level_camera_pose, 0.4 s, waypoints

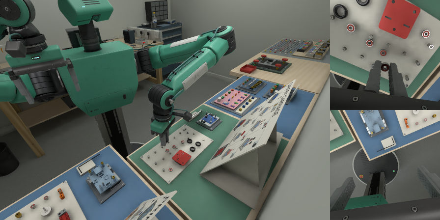R -330 216 417, 0 100 0, -85 0 -52, 110. L -26 487 474, 0 100 -1, -48 -1 -88, 14. Camera 556, -3 58 82, 100 5 0
R417554354500600500415500448110 L494622369500600499452499412014

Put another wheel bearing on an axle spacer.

R418554355500600500415500448110 L524618391500600500452499412000
